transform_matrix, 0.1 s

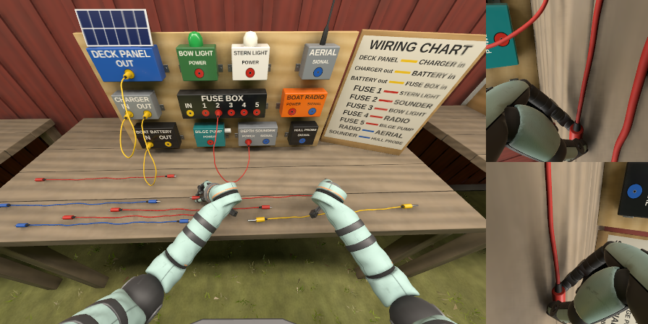R 545 -350 10, 6 -70 -71, 100 8 0, 6, tips 12 27 105, 13 54 105, 6 36 62. L 532 167 11, -4 71 -71, -100 -6 0, 5, tips 12 -27 105, 13 -52 106, 6 -37 62. Base. Head 0 36. Camera 152 -1 561, 72 0 -70, 0 -100 0
right matrix: -0.056 0.997 0.059 0.545 0.706 0.081 -0.703 -0.350 -0.706 0.003 -0.708 0.010; gripper: 0.006; thumb: 0.012 0.027 0.105; index: 0.013 0.054 0.105; middle: 0.006 0.036 0.062
left matrix: 0.045 -0.998 -0.040 0.532 -0.705 -0.060 0.707 0.167 -0.708 -0.004 -0.706 0.011; gripper: 0.005; thumb: 0.012 -0.027 0.105; index: 0.013 -0.052 0.106; middle: 0.006 -0.037 0.062
base: 0.000 0.000 0.000
head: -0.002 0.631

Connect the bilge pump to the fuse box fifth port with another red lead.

right matrix: -0.058 0.996 0.061 0.545 0.707 0.085 -0.703 -0.351 -0.705 0.002 -0.709 0.011; gripper: 0.000; thumb: 0.013 0.032 0.105; index: 0.014 0.049 0.105; middle: 0.006 0.037 0.062
left matrix: 0.044 -0.998 -0.041 0.532 -0.704 -0.060 0.707 0.167 -0.708 -0.003 -0.706 0.010; gripper: 0.000; thumb: 0.012 -0.028 0.105; index: 0.013 -0.047 0.105; middle: 0.005 -0.037 0.061
head: -0.005 0.628
